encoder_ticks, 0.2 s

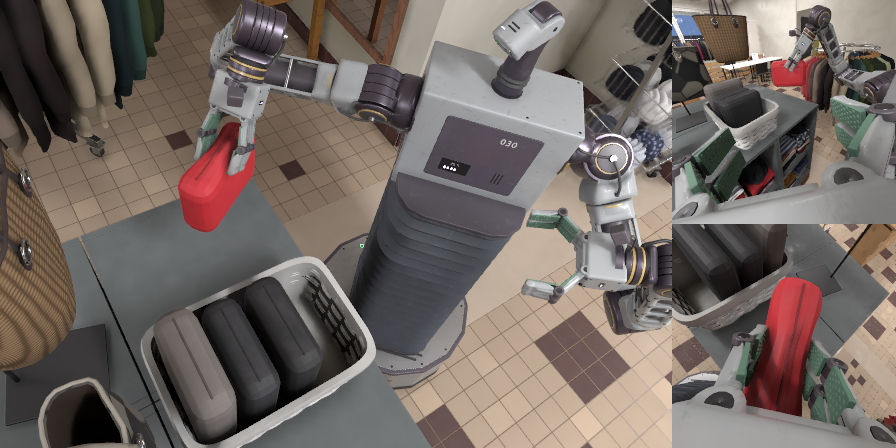R joints -27 76 77 127 -91 108 31, 389 -495 1280, 56 -9 -82, -16 -99 1, 52. L joints 45 31 -9 124 -73 80 -3, 426 57 1312, 1 -97 -26, -97 -7 22, 112. Torso joints 349. Camera 969 -246 2015, -57 -2 -82, -24 96 15
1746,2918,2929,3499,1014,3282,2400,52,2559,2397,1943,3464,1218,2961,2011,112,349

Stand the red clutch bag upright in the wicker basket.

1773,2990,2924,3448,1100,3262,2352,42,2559,2397,1943,3464,1218,2961,2011,112,349
